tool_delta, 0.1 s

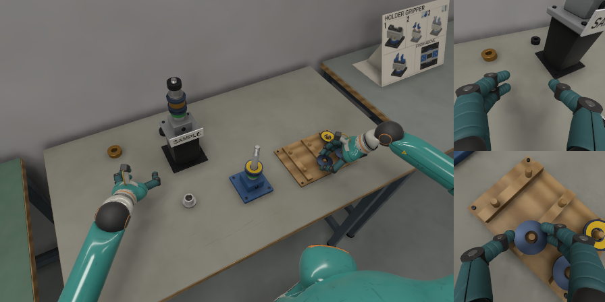R 359 789 595, -47 85 23, 30 -10 95, 45, tips 0 -31 145, 12 26 145, -12 35 147. L -240 732 485, 0 53 85, 100 0 0, 61, tips 0 40 146, 12 -39 147, -12 -38 147. Base. Camera 824, 2 78 62, 100 -3 0

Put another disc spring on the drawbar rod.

R519497483500500500485t500509498i500499500m500488498 L500500500500500500501t500500500i500499500m500500500 B500500500
